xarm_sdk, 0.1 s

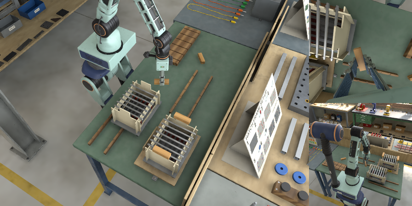R 379 -26 143, 1 0 -100, -48 88 -1, 23. Base. Camera 797 -844 1231, -28 50 -82, 87 49 0
arm.set_servo_cartesian([379.4, -25.9, 143.2, -179.4, 0.6, -151.4])
arm.set_gripper_position(141)
base.move(0.0, 0.0, 0.0)

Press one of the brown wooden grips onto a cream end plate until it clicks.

arm.set_servo_cartesian([364.9, -49.0, 182.2, -179.9, 0.0, -159.9])
arm.set_gripper_position(0)
base.move(-0.1, 0.0, 0.0)
